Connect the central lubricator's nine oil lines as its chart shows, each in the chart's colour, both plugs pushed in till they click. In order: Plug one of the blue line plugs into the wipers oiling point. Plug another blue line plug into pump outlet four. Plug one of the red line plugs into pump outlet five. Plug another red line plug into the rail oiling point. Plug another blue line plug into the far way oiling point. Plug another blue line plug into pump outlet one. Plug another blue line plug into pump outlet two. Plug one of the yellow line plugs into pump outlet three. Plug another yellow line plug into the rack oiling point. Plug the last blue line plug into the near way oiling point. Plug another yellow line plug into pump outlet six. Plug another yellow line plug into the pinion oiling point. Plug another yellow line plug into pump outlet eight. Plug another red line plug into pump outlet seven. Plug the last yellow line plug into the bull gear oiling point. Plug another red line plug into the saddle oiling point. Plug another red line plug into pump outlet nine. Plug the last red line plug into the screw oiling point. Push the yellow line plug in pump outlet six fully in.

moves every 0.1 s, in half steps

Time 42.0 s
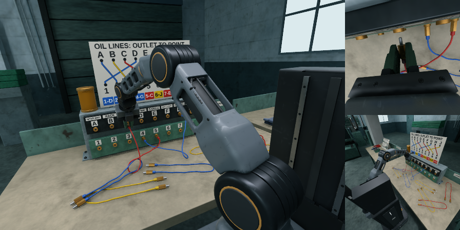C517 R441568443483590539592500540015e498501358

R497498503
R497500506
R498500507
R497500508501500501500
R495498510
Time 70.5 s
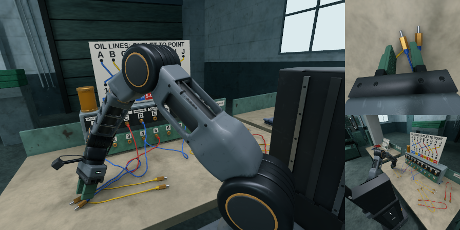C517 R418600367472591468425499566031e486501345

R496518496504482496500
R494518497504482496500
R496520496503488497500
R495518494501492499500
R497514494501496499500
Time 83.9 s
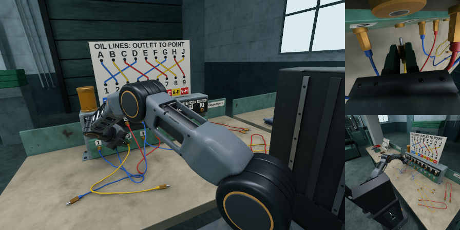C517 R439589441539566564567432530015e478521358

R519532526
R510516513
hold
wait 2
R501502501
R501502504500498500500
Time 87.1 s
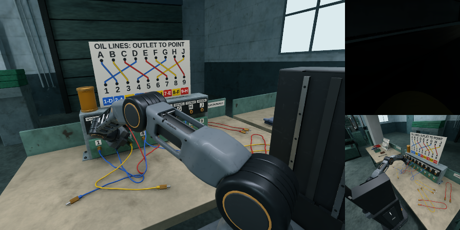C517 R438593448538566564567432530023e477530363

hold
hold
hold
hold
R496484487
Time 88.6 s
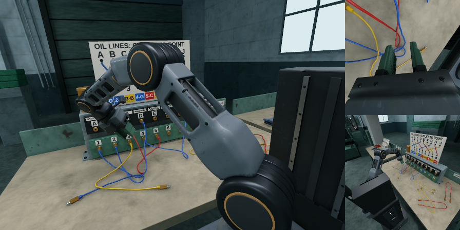C517 R452566410551582527584460464031e488500347

R563508430509566521500
R561518431512566522500
R560528432515566519500
R557544435518566516500
R554560441519566515500
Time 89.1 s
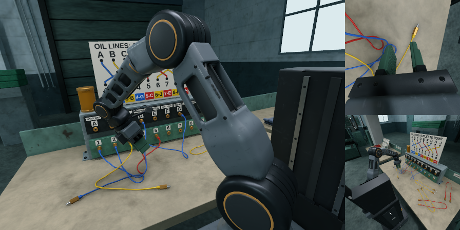C517 R468575391546588509551483416031e501489339

R548576449521564511500
R542584457521560508500
R533582471518548505500
R527572482514534503500
R520554489507518502500
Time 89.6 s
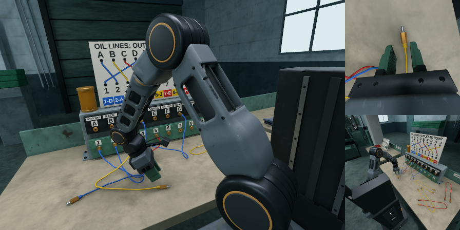C517 R478596383544590504509500400031e500490341

R513534496501508501500
R507516499500502500500
R503504500
R500500500
hold
R500502500
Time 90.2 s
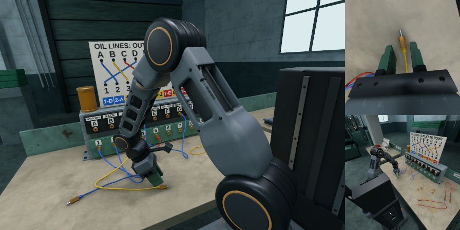C517 R479599382544590503507500400031e499491343

R506512500
R510522502500498500500
R513528502
R513528502
R510520502
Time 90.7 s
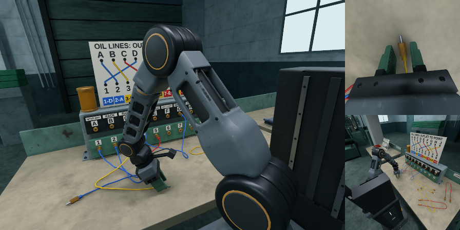C517 R482605383544590504508500400031e498493345

R506510500
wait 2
R500500500500500500469
hold
R500502500
hold
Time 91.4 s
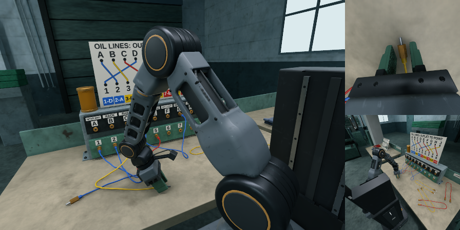C517 R482607383544590504508500400030e497494346

hold
hold
hold
hold
R499480501
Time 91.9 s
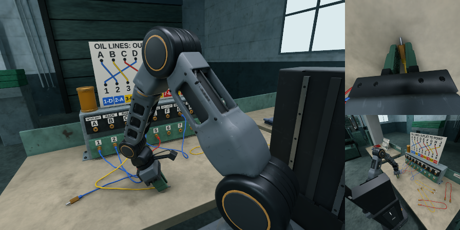C517 R482606383544590504508500400015e497494346

R494456505500496500500
R478432521500476500500
R459420536499454501500
R443424548499440501500
R435438553500434500500
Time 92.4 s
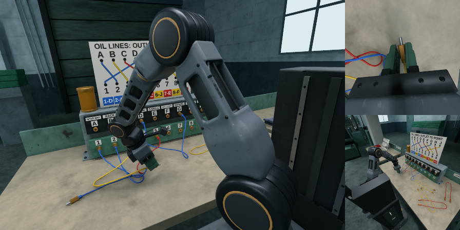C517 R472587392539590519544500410015e502488339

R432450556500432500500
R433460555501432501500
R433464552501432501500
R432466550500432500500
R432468553500432500500
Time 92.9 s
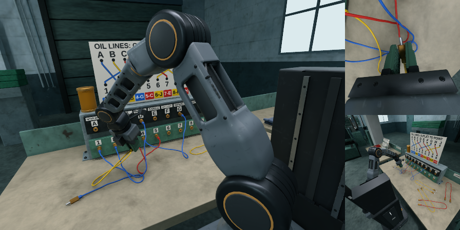C517 R454576406520590539590499456015e501489339

R432470553500432503500
R430470555500434503500
R428470557501434501500
R426470564500434500500
R429474567499436501500
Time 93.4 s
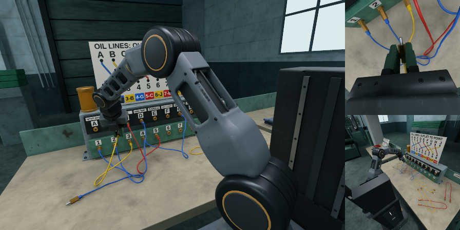C517 R434567423493590542598499518015e497494346

R437486565500448503500
R452498559501464501500
R467506547501480501500
R482510533
R492508515
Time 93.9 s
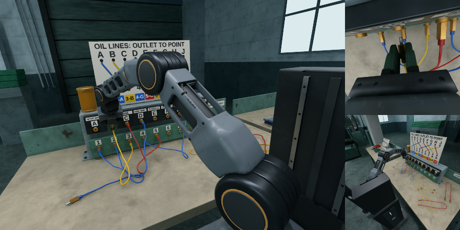C517 R425568436483590540591500541015e491504356

hold
hold
hold
R500500500
hold
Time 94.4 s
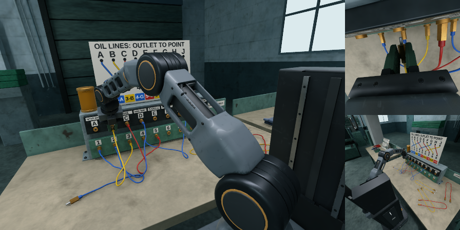C517 R425568436482590540592500540015e491505356

hold
hold
hold
hold
hold
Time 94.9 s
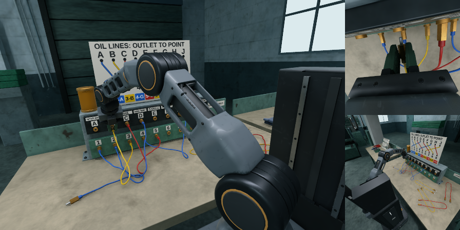C517 R425568436482590540592500540015e491505356

R499498501500498500500
R498498504
R497500506501498501500
R496500507
R496500507
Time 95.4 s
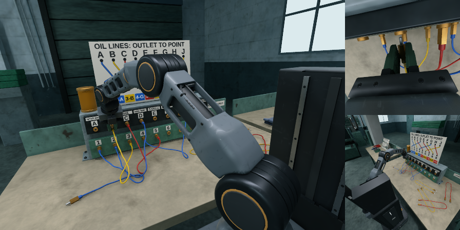C517 R424568437481590540591500542015e490506357

R497500508
R495500510
R494498511
R494498511
R494498511
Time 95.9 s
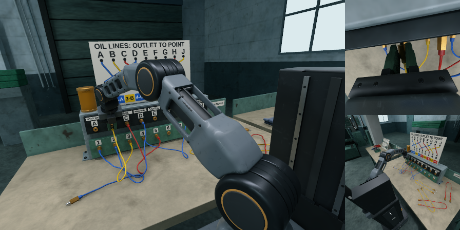C517 R423568440482590540591500541015e489509359

R494498514
R494498514
R491498517
R491500517
hold
